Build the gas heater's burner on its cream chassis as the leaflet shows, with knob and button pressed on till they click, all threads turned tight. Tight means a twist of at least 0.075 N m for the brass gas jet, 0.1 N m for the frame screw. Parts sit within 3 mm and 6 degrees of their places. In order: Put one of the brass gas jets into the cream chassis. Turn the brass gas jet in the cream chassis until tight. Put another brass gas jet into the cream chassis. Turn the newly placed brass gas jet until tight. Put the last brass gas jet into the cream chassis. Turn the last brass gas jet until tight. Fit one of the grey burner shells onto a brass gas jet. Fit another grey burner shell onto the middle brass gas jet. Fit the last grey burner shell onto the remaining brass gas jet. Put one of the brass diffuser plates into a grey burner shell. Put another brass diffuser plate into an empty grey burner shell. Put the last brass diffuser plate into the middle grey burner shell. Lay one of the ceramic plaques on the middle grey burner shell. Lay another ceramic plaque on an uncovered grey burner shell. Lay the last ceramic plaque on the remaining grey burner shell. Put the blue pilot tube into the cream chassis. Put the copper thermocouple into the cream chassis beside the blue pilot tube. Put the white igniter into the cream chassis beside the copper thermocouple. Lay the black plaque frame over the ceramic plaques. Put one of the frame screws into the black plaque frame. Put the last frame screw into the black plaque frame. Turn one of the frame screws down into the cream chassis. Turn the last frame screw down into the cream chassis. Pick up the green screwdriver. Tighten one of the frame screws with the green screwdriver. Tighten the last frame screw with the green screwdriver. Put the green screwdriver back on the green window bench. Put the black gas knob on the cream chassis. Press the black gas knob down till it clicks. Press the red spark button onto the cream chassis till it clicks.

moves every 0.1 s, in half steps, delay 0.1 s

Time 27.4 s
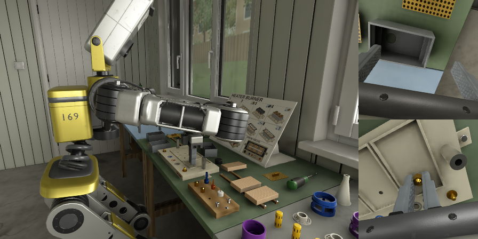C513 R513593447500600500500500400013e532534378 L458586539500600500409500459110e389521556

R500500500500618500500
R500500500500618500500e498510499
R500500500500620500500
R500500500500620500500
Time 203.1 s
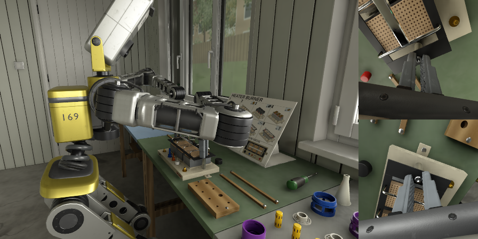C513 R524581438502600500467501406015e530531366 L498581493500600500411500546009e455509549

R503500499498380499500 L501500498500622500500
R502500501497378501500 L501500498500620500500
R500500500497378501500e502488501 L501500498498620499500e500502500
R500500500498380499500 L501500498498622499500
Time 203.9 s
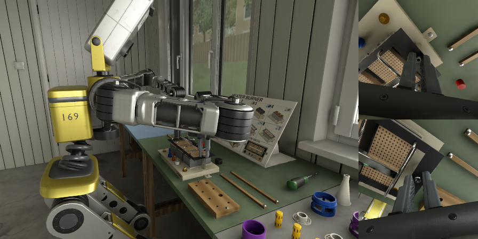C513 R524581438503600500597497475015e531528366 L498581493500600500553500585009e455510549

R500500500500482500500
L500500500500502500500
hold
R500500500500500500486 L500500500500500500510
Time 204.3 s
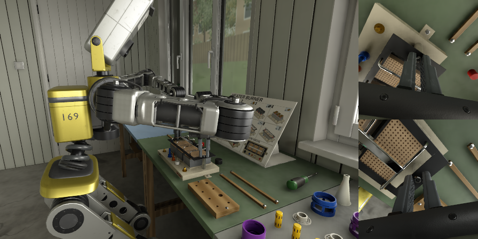C513 R524581438503600500599498490015e531527366 L498581493500600500566500575009e455510549

L500500500500500500506
hold
hold
R500500500500520500500 L500500500500482500500
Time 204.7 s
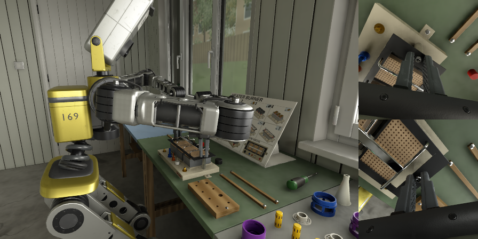C513 R524581438502600500600498490010e531527366 L498581493500600500566500575015e455510549

R500500500502564501500 L500500500500442500500
R500500500502602501500 L500500500500408500500e501494498
R500500500502618501500 L500500500500394500500
R502500501502620501500e501498498 L500500500500390500500
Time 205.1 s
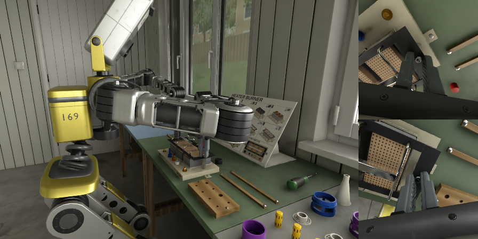C513 R524581438502600500581498442010e531528366 L498581493500600500525500597015e455510549

R503500499503620499500 L500500500499390502500
R503500499503622499500 L500500500499390502500
R503500499503622499500 L500500500500390500500e501496498
R503500499503620499500 L500500500500390500500
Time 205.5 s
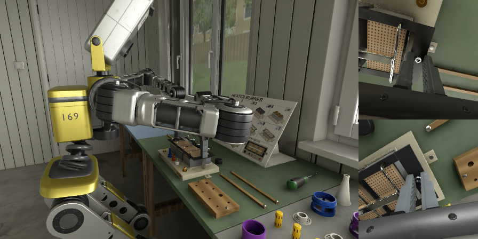C513 R524581438502600500506500400010e530529366 L498581493499600500447500585015e455510549

R503500499504620500500 L500500500500390500500
R503500499504622500500 L500500500500390500500e501494498
R501500498503622499500 L500500500500392500500
R501500498503620499500 L500500500500408500500
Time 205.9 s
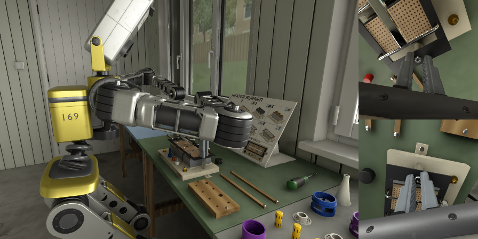C513 R524581438502600501427502432010e530531366 L498581493500600500402500521015e455509549

R501500498502620501500e499504502 L500500500500448500500
R501500498502620501500
R501500498502620501500 L500500500500498500500
R501500498503622499500
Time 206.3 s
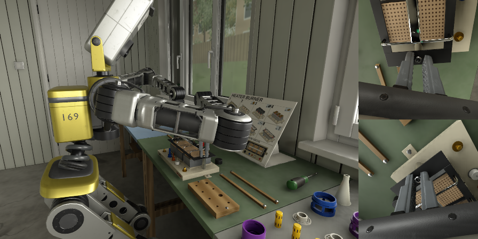C513 R524581438502600500401502513010e530533366 L498581493500600500401500488015e455508549

R501500498503622499500
R501500498502620501500
R501500498502620501500e499504502
R501500498502622501500
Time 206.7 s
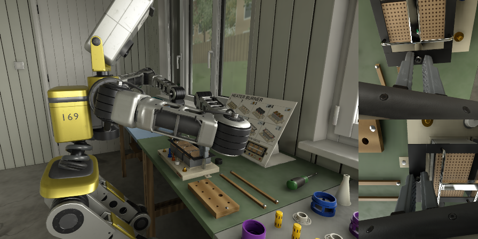C513 R524581438502600500448501585010e529536367 L498581493500600500401500488015e455508549

R501500498504622500500
R501500498504620500500
R501500498502620501500
R501500498502620501500
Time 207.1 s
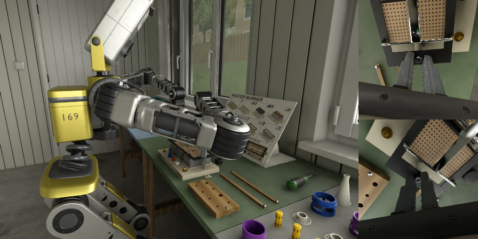C513 R524581438502600500533499594010e529538367 L498581493500600500401500488015e455508549

R501500498503620499500e497508501
R501500498503602499500
R501500498500558500500
hold
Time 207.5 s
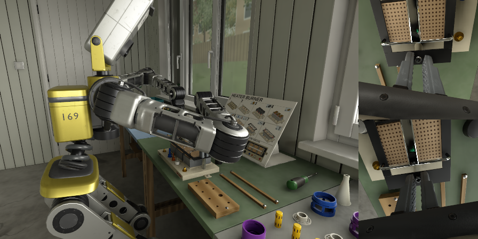C513 R524581438502600500590498544010e528540367 L498581493500600500401500488015e455508549

R501500498500502500500
hold
hold
R501500498498500499510 L500500500500500500485
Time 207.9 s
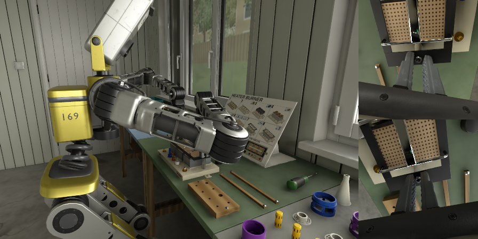C513 R524581438502600500591498541010e528540367 L498581493500600500401500488015e455508549

R501500498498500499505
R499500502500498500500
hold
R500500500500480500500 L500500500500516500500
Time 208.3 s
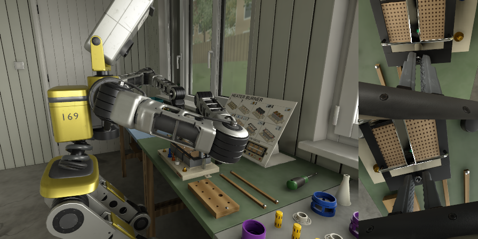C513 R524581438502600500591498541015e528540367 L498581493500600500401500488009e455508549

R500500500498436499500 L500500500500554500500
R500500500498398499500 L500500500500586500500e500498500
R500500500498382499500 L500500500500600500500
R500500500497380501500 L500500500500602500500
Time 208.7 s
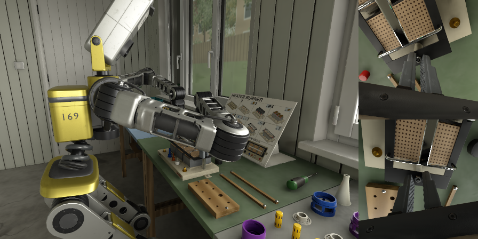C513 R524581438502600500558498581015e529539367 L498581493500600500405500531009e455509549

R500500500497380501500 L500500500500602500500
R500498500498380499500e503484497 L500500500500604500500
R500500500498380499500 L500500500500604500500e500498500
R500500500496380500500 L500500500500602500500
